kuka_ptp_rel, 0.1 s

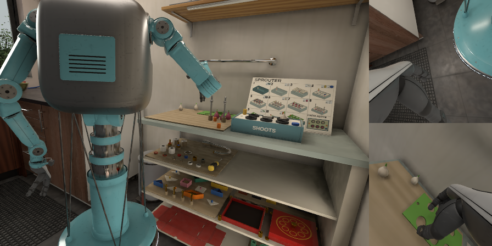R joints -5 43 24 116 32 -79 26, 414 -500 871, -1 0 -100, 90 -44 0, 28, tips 16 17 125, 15 76 126, 6 43 74. L joints -17 27 -38 58 -10 -25 49, 28 340 444, -54 17 -83, -84 -1 54, 96, tips 15 12 123, 21 -106 124, 4 -106 125. Torso joints 294. Base. Camera -840 -263 1007, 97 -10 -23, -9 -100 4

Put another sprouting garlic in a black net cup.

R: PTP_REL {A1 4.51, A2 -0.51, A3 -4.88, A4 -1.72, A5 -1.45, A6 -0.39, A7 0.92}
R: GRIP(27.4)
